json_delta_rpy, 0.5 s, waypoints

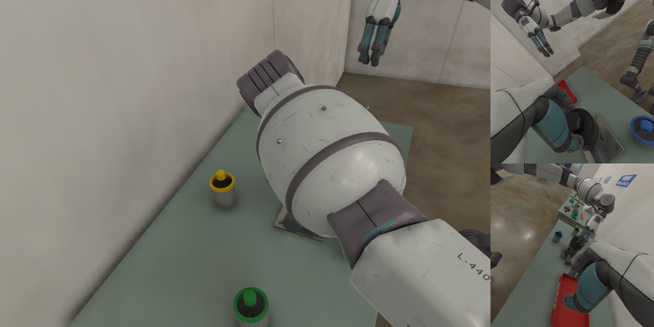R 517 -227 1045, 0 0 -100, 34 94 1, 40, tips 21 28 153, 30 88 155, 6 88 154. L 642 107 964, 1 0 -100, 30 95 0, 60, tips 21 -18 153, 30 -98 155, 6 -98 155. Camera 593 670 1448, 25 -71 -66, -96 -25 -9

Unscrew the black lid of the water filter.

{"right": {"position": {"x": 0.8, "y": -0.3, "z": -0.2}, "rotation": {"roll": 0.2, "pitch": 0.2, "yaw": -0.1}, "thumb": {"thumb_x": -0.1, "thumb_y": 0.3, "thumb_z": 0.0}, "index": {"index_x": 0.0, "index_y": -0.1, "index_z": 0.5}, "middle": {"middle_x": 0.0, "middle_y": 0.5, "middle_z": 0.1}}, "left": {"position": {"x": 1.6, "y": 0.2, "z": -0.9}, "rotation": {"roll": 0.0, "pitch": 0.7, "yaw": -63.8}, "grip": 0.51, "thumb": {"thumb_x": -0.2, "thumb_y": 0.2, "thumb_z": 0.0}, "index": {"index_x": 0.0, "index_y": -0.2, "index_z": 0.0}, "middle": {"middle_x": -0.1, "middle_y": -0.6, "middle_z": 0.0}}}
